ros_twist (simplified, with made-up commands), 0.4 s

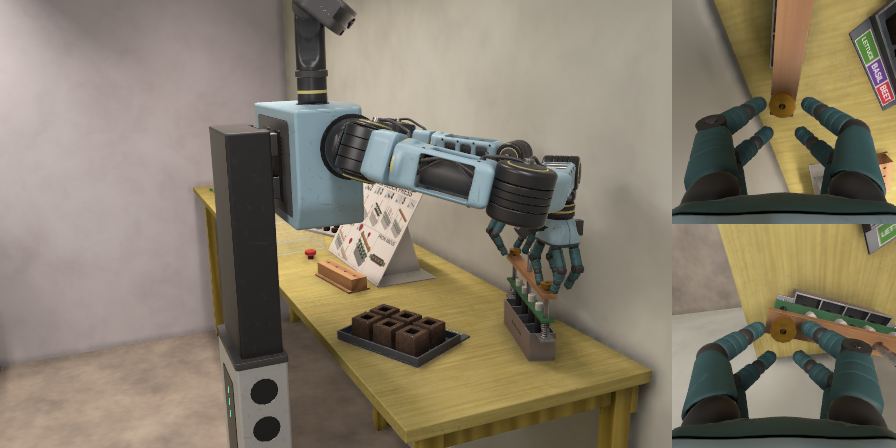R 467 -255 180, -1 0 -100, 10 99 0, 37, tips 18 -27 131, 19 26 131, -19 18 130, -19 -17 129. L 535 -9 179, 0 0 -100, -97 23 0, 35, tips 19 25 131, 19 -26 131, -19 -20 130, -19 21 130. Base. Camera -352 -1272 622, 32 92 -24, 94 -34 -4

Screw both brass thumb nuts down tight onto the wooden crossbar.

right_twist: {linear: {x: -0.015, y: 0.031, z: 0.003}, angular: {x: 0.01, y: 0.00, z: 1.89}}
right_gripper: {position: 0.036}
right_thumb: {thumb_x: 0.000, thumb_y: 0.004, thumb_z: 0.000}
right_index: {index_x: 0.000, index_y: 0.000, index_z: 0.000}
right_middle: {middle_x: 0.000, middle_y: 0.005, middle_z: 0.000}
right_ring: {ring_x: 0.000, ring_y: -0.006, ring_z: 0.002}
left_twist: {linear: {x: -0.034, y: -0.015, z: 0.001}, angular: {x: 0.01, y: 0.00, z: 2.07}}
left_gripper: {position: 0.036}
left_thumb: {thumb_x: 0.000, thumb_y: 0.000, thumb_z: 0.000}
left_index: {index_x: 0.000, index_y: 0.002, index_z: 0.000}
left_middle: {middle_x: 0.000, middle_y: -0.002, middle_z: 0.001}
left_ring: {ring_x: 0.000, ring_y: 0.005, ring_z: 0.001}
cmd_vel: {linear: {x: 0.000, y: 0.000}, angular: {z: 0.000}}
